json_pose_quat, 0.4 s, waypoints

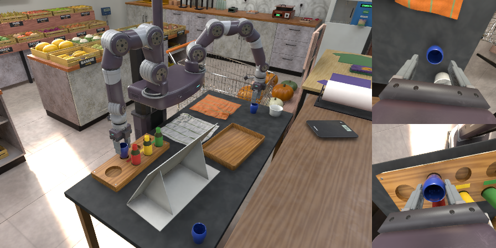R 16 -395 85, 0 -1 -100, 0 100 -1, 53. L 372 458 105, -1 -1 -100, 0 100 -1, 76. Base. Camera 780 -1031 836, -45 71 -54, 84 55 2
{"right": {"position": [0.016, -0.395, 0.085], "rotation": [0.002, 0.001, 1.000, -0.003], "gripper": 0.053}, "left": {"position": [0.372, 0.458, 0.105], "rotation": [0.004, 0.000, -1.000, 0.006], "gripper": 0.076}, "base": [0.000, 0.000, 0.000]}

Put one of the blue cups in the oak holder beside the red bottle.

{"right": {"position": [0.016, -0.394, 0.064], "gripper": 0.043}, "left": {"position": [0.372, 0.459, 0.105]}}
